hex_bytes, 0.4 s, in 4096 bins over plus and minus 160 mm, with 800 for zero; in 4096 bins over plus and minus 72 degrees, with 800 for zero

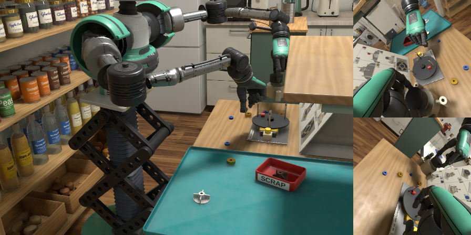R 216 463 1112, 9 99 -8, 53 2 85, 15, tips 18 26 107, 18 68 108, 7 43 74, -10 40 66, -21 39 60. L 355 408 1311, 0 100 0, 8 0 100, 27, tips 15 -17 124, 14 -74 125, 6 -45 63, -10 -43 56, -22 -42 51. Base. Camera 558, -2 39 92, 100 5 0

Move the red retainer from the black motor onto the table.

7E6AFA7BC7CD958715D7F800800800800800800800800800800800800800800800800800800800800800DEE800800800800800800800800800800800800800800800800800800
